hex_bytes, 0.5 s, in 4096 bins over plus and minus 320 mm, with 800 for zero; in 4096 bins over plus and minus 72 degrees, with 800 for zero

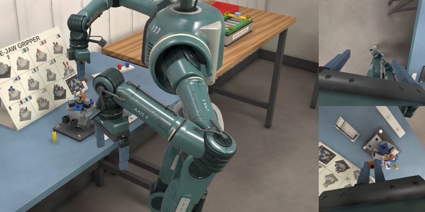R -273 754 1578, -1 100 0, 40 0 -92, 13. L -107 706 1011, 1 100 0, -58 0 82, 110. Base. Camera 945, 1 48 88, 100 -3 0

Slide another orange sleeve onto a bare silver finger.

7EE8B67FE80280B7E5E88800800800800800800000800800800
